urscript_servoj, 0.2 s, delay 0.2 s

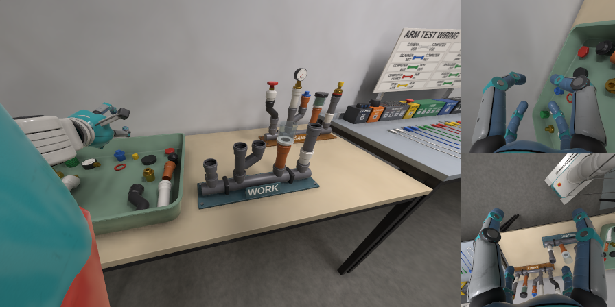R joints 109 40 -81 78 -67 94 151, 486 -99 465, 0 0 -100, 0 100 0, 126, tips 0 -73 123, 72 0 123, 0 72 123, -72 0 123. L joints -47 33 6 139 -42 -65 150, 207 577 231, 54 80 -26, 69 -60 -41, 55, tips 0 34 123, 34 0 123, 0 -34 123, -34 0 123. Torso joints 524. Base. Head 43 33. Camera 141 61 398, 61 57 -55, 68 -73 0
servoj([1.9005, 0.7027, -1.4219, 1.3683, -1.1684, 1.6345, 2.6304]) # right
rq_move(0) # right
set_thumb([0.000, -0.073, 0.123]) # right
set_index([0.072, 0.000, 0.123]) # right
set_middle([0.000, 0.072, 0.123]) # right
set_ring([-0.072, 0.000, 0.123]) # right
servoj([-0.8270, 0.5831, 0.0965, 2.4189, -0.7387, -1.1280, 2.6206]) # left
rq_move(145) # left
set_thumb([0.000, 0.034, 0.123]) # left
set_index([0.034, 0.000, 0.123]) # left
set_middle([0.000, -0.034, 0.123]) # left
set_ring([-0.034, 0.000, 0.123]) # left
set_torso([0.524])
set_base([0.000, 0.000, 0.0000])
set_head([0.7492, 0.5792])

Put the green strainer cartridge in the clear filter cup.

servoj([-0.8091, 0.5310, 0.4502, 2.3412, -0.2682, -1.1066, 2.5159]) # left
rq_move(144) # left
set_base([0.000, 0.000, 0.0005])
